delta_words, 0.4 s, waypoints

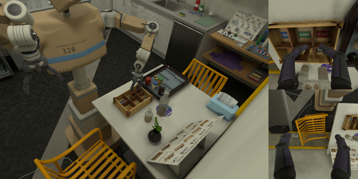R -364 541 530, 0 100 0, 77 0 64, 126, tips 0 -74 146, 0 74 147. L 73 906 872, -4 100 -7, 75 8 65, 31, tips 0 24 146, 0 -24 147. Base. Camera 1947, 5 72 69, 100 -6 0

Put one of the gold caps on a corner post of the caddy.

R right 1 away 1i500500500 L right 94 up 23 away 107 tipaway 2 ccw 4 tipright 1 open 1t500500500i500499500 B500500500
